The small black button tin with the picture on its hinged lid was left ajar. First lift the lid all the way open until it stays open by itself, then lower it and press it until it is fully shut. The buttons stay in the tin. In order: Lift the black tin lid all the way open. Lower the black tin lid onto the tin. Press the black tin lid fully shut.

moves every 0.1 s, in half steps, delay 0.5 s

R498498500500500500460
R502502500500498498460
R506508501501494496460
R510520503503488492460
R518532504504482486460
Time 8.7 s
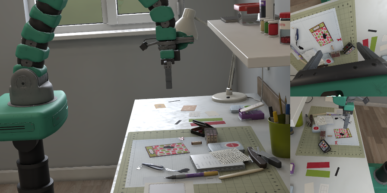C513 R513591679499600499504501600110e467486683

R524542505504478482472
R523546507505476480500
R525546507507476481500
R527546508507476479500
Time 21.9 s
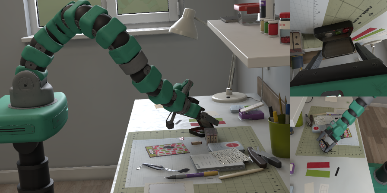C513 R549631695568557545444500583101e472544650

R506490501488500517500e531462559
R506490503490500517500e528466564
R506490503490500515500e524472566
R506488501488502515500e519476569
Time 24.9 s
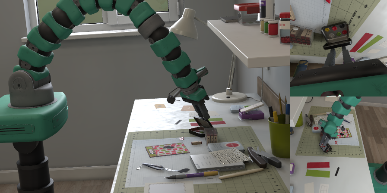C513 R544630692537590522450500586022e487520685

R494510499
R498508500
R498506500
hold
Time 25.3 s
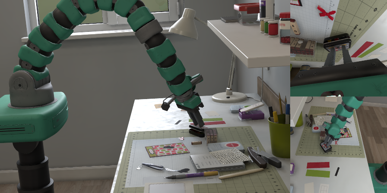C513 R540635690537590522450500586022e487522681

hold
R498488500498500502500
R494468499497498504540
R483440494500498502540
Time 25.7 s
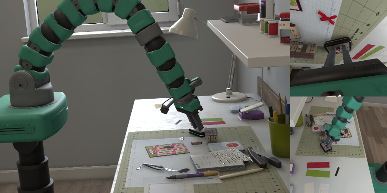C513 R540637690537590522450500586022e487523679

R474424484500500500540
R468420482500500500540
R468420482500500502540e455440518
R474436486500500502540
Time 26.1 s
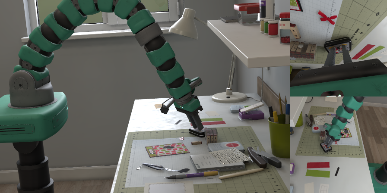C513 R540635690537591521450500586022e486521682

R485456490500500500534
R493476495
R496488497
hold
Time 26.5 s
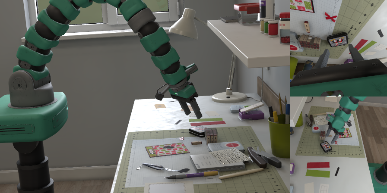C513 R534619686536591521449500586063e477507684

hold
hold
hold
hold
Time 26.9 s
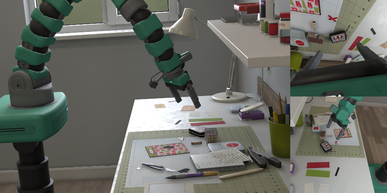C513 R531611685536591521449500586110e473502685

hold
hold
hold
hold
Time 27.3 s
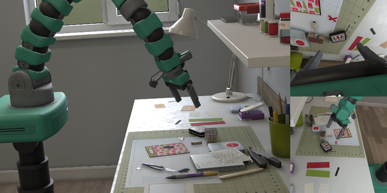C513 R531611684536591521449500586110e473502685

hold
hold
hold
hold
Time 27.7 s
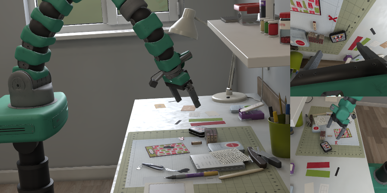C513 R531611684536591521449500586110e473502685

done
